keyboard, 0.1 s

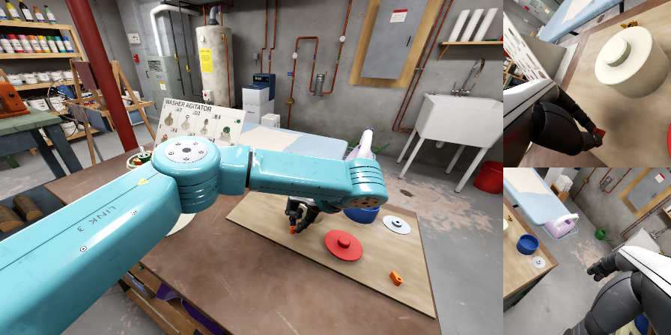R 438 19 67, 0 100 0, 31 0 95, 96, tips 15 -12 123, 21 106 124, 4 106 125. L 116 385 336, -15 98 -9, 49 0 -87, 0, tips 15 -39 125, 16 -58 126, 7 -45 65. Base. Head 18 32. Camera 440, 0 53 85, 100 0 0

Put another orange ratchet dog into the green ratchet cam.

L> a9 r8 w2 q1
